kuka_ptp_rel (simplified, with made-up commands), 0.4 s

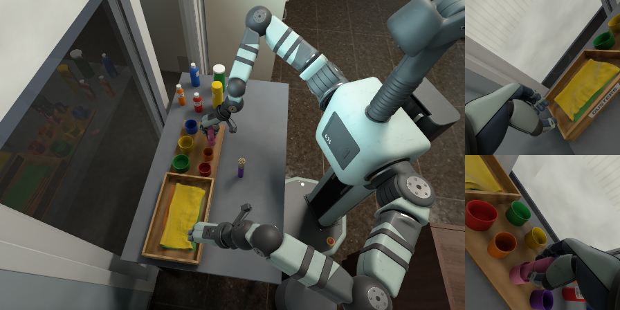R joints 130 51 28 124 46 32 -12, 465 -310 74, 0 0 -100, 95 -31 0, 22, tips 14 21 105, 18 55 105, 3 56 105, -11 49 102. L joints 98 41 88 97 52 13 -66, 593 112 180, 12 -8 -99, -87 47 -14, 24, tips 12 -21 104, 17 -58 105, 3 -58 105, -10 -58 102. Torso joints 727. Base. Camera 576 306 971, -16 -47 -87, -95 30 1

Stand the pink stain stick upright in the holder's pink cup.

R: GRIP(29.4)
R: SET_thumb({thumb_x -0.1, thumb_y -10.9, thumb_z 1.1})
R: SET_index({index_x 0.1, index_y 8.6, index_z 1.1})
R: SET_middle({middle_x -0.1, middle_y 6.9, middle_z 1.2})
R: SET_ring({ring_x 0.0, ring_y 4.5, ring_z 0.0})
L: GRIP(24.9)
